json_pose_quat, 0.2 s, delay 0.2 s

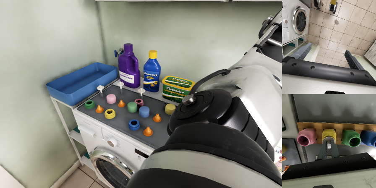R -97 -743 133, 0 0 -100, -98 -20 0, 13. L 379 140 451, 0 0 -100, 0 100 0, 110. Base. Head -63 34. Camera 80 -79 514, 37 -74 -56, -89 -45 0
{"right": {"position": [-0.097, -0.743, 0.133], "rotation": [0.000, 0.774, -0.633, 0.001], "gripper": 0.013}, "left": {"position": [0.379, 0.140, 0.451], "rotation": [0.001, 0.000, 1.000, 0.000], "gripper": 0.110}, "base": [0.000, 0.000, 0.000], "head": [-1.101, 0.600]}

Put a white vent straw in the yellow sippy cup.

{"right": {"position": [-0.098, -0.743, 0.126], "rotation": [0.001, 0.774, -0.633, 0.001], "gripper": 0.009}}
